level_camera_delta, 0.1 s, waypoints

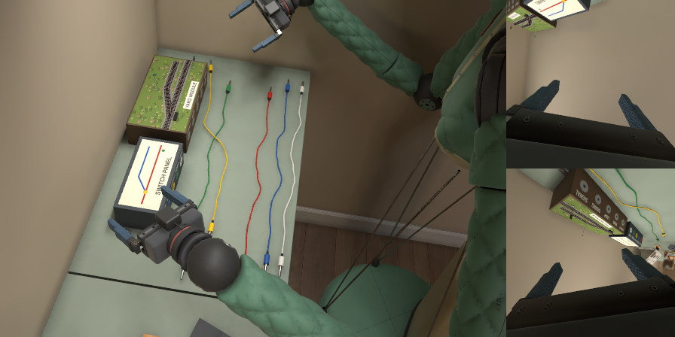R 55 936 1284, -79 41 -44, 60 42 -68, 110. L -139 840 583, -68 26 69, -72 -3 -69, 110. Camera 1174, 7 77 64, 100 -8 0

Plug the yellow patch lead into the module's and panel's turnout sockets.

L500500500500500500497
